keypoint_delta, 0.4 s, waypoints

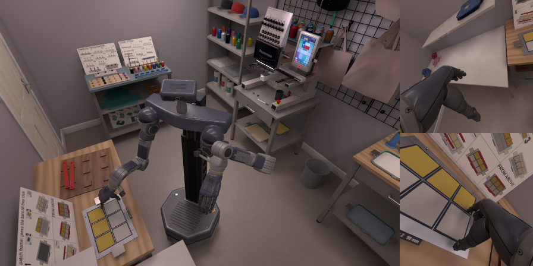R -532 1179 733, -2 99 11, -85 4 -52, 61, tips 14 -6 125, 15 97 126, 6 45 62, -10 42 56, -22 42 52. L 28 860 555, 0 100 0, 43 0 90, 96, tips 15 12 123, 21 -106 124, 4 -106 125, -12 -107 122, -28 -104 102. Base. Camera 1203, 0 65 76, 100 0 0

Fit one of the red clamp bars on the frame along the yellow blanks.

R499490501504501502496501497t501497500i500504499m500499511r500498508l500499504 L500500500499500500499500500 B500500500
